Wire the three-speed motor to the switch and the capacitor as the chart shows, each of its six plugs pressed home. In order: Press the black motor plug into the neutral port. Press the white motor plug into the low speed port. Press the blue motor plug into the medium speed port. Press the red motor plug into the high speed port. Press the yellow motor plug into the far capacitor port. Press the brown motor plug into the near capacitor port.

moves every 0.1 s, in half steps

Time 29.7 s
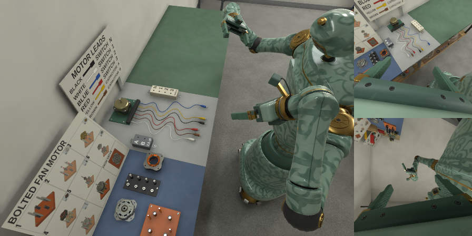C554 R565636459500507400590544503110e614686519 L553635353451573548583523550110e581648278

hold
R502494499e504492505 L503494500e508490494
R504482499e511472512 L504482499e520472487
R506466501e517452512 L504466499e531454485
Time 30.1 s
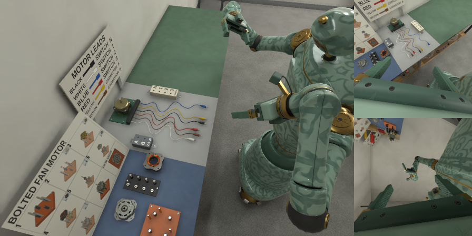C554 R565634459500507400590544503110e615683520 L553633353451573547583523550110e583645277

R506454501501500502500e517440510 L504452499501500502500e532442486
R504446499e514434509 L504444499e526438491
R502448499e512438506 L502448499e519442496
R500452500e511442504 L500450500e516446498
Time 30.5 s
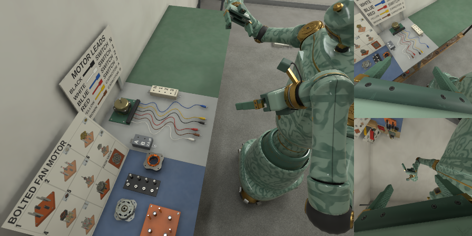C554 R566623458500507400589545503110e618670522 L553622353451573548583523550110e588633275

R500456500e511446502 L500456500e513452498
R500458500e511448502 L503458500e513454498
R500460500e510450500 L501460502e513454498
R500460500e510450500 L500458500e513454498
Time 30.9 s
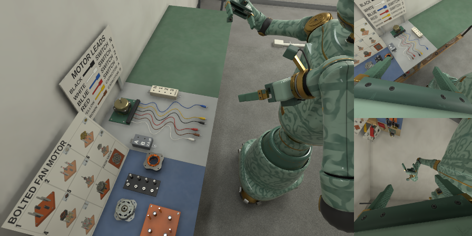C554 R566614458500507400589545503110e620659522 L553613353451573548583523550110e591623275

R500458500e510448500 L500458500e512454499
R498458501e508446501 L500456500e512452499
R498462501e510450500 L498462501e512454499
R498474501e513456500 L497474500e516462495
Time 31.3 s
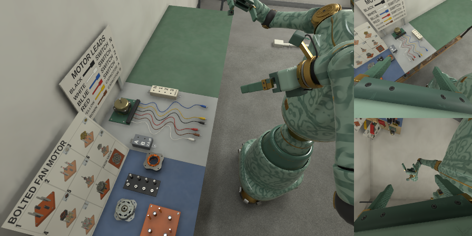C554 R565605459500507400589545503110e622647522 L553605353451573548583523550110e593613274

R497490500499500498500e511474502 Le512480496
hold
R500500500
hold
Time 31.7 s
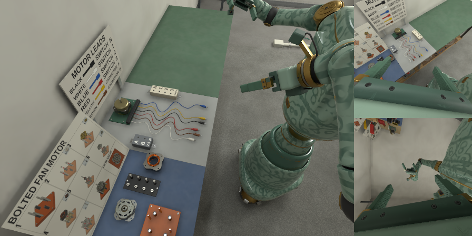C554 R565605459500506400590544503110e623644522 L552604353451573548583523550110e595611274

hold
L503496500499500498500
L500498500 B502501503
L498500501500500500500 B505503509
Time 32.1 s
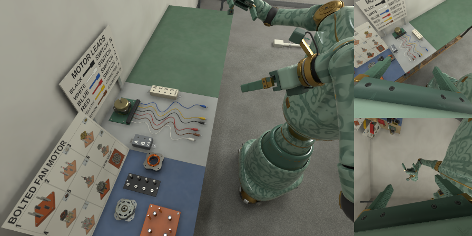C554 R564605458501506400590544504110e622644522 L553604352451573547583523551110e595610274

L499500498 B509506515
B513508521
B517510527
B520513533
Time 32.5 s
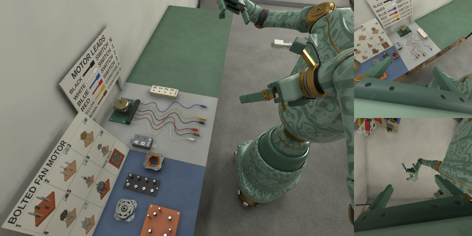C554 R554605448508506401589544510110e609644517 L549604342448573544579523556110e597610268

B523515538
B525516542
B527517544
B528518546
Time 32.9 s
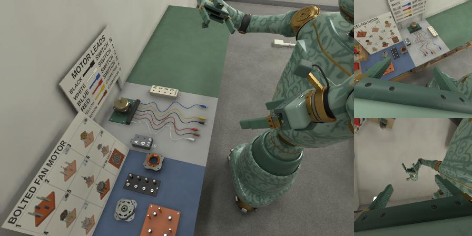C554 R536605429520506402587544521110e584644505 L545604323443573537572523566110e601610255

B528518546
B528518546
B528517545
B526516542
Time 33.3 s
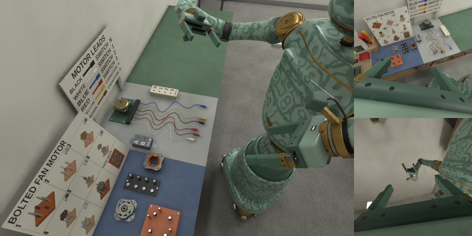C554 R520605406533507406584544532110e557644487 L543604302438573529562523575110e608610243

B524515539
B521514535
B518512530
B514509524
